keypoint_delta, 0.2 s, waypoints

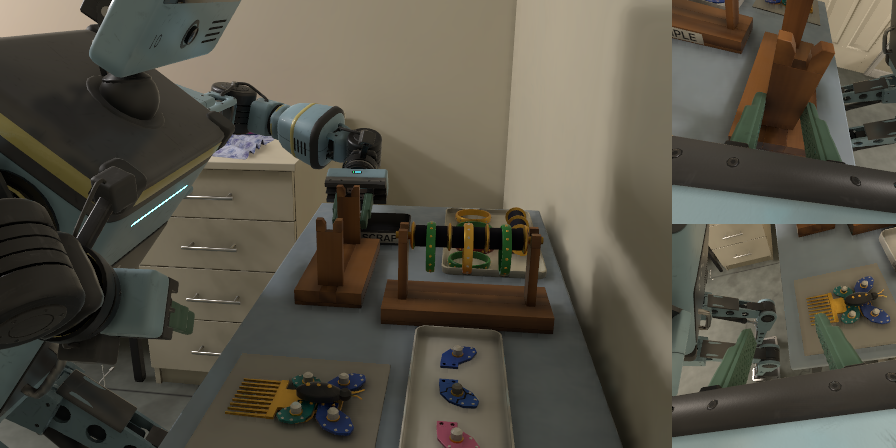R -178 274 538, 11 57 81, 99 0 -14, 62. L 17 368 1089, -16 38 -91, -99 0 17, 37. Base. Camera 431, -1 33 95, 100 2 0

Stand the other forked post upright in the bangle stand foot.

R500499500500501500500501500 L500500500510500498489500502 B500500500
